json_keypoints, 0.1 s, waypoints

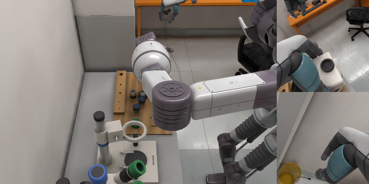R 442 -600 1054, 18 -3 -98, 97 -17 18, 15, tips 22 33 154, 23 83 155, 9 55 93. L 491 -201 1006, -18 5 -98, 19 98 1, 93, tips 23 -2 154, 34 -116 154, 9 -116 154. Base. Camera 618 868 1893, 0 -71 -70, -100 1 0
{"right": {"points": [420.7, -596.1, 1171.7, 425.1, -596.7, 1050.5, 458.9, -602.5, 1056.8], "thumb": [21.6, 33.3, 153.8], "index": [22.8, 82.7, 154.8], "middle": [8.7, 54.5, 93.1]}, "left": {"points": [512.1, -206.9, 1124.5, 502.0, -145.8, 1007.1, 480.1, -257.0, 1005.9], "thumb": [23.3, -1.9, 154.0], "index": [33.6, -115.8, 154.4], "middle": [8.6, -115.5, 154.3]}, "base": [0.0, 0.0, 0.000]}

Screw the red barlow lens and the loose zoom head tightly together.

{"right": {"points": [419.8, -595.6, 1170.7, 424.1, -596.4, 1049.5, 458.0, -602.2, 1055.8], "thumb": [21.5, 33.3, 153.8], "index": [22.6, 83.1, 154.6], "middle": [8.7, 54.6, 93.2]}, "left": {"points": [511.3, -199.5, 1129.0, 486.3, -152.7, 1010.6, 493.5, -250.9, 1011.2], "thumb": [25.4, -44.0, 150.9], "index": [32.6, -94.4, 155.0], "middle": [8.4, -94.4, 152.3]}, "base": [0.2, 0.0, 0.000]}
